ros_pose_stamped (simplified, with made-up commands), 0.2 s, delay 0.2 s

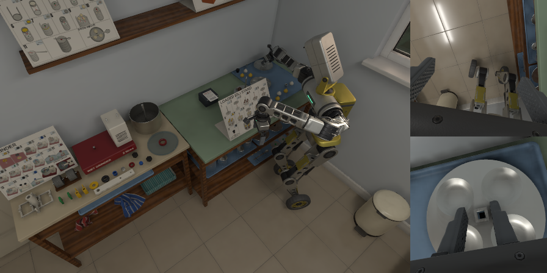R 104 -865 851, 27 -51 -82, -88 -47 0, 31. L 490 231 1166, 0 0 -100, 0 -100 0, 110. Base. Camera 839 1038 2154, -6 -64 -76, -99 12 -3
right_pose: {position: {x: 0.1041, y: -0.8650, z: 0.8508}, orientation: {x: 0.818, y: -0.491, z: 0.258, w: 0.154}}
right_gripper: {position: 0.0307}
left_pose: {position: {x: 0.4898, y: 0.2311, z: 1.1658}, orientation: {x: -1.000, y: 0.000, z: 0.000, w: 0.000}}
left_gripper: {position: 0.1100}
base: {forward: 0.0000, left: 0.0000, turn_left: 0.000}

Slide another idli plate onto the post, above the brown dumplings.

right_pose: {position: {x: 0.1033, y: -0.8653, z: 0.8354}, orientation: {x: 0.818, y: -0.491, z: 0.258, w: 0.154}}
left_pose: {position: {x: 0.4897, y: 0.2309, z: 1.1657}, orientation: {x: -1.000, y: 0.000, z: -0.001, w: 0.000}}
base: {forward: -0.0003, left: 0.0000, turn_left: 0.000}
